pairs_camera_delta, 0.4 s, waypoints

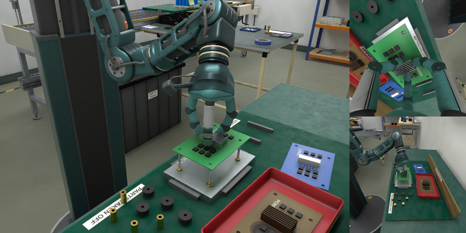R 75 38 637, 0 89 46, 18 -45 87, 27, tips 0 -22 152, 18 11 152, -19 11 153. Base. Camera 428, 0 -89 -46

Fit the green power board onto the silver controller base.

position x=+0 y=+8 z=+4 rotation rx=+0.0 ry=+0.1 rz=-0.1 grip=-15 thumb thumb_x=+0 thumb_y=+16 thumb_z=-7 index index_x=-16 index_y=-10 index_z=-9 middle middle_x=+19 middle_y=-15 middle_z=-11 | base forward=+0 left=+0 turn_left=+0.0
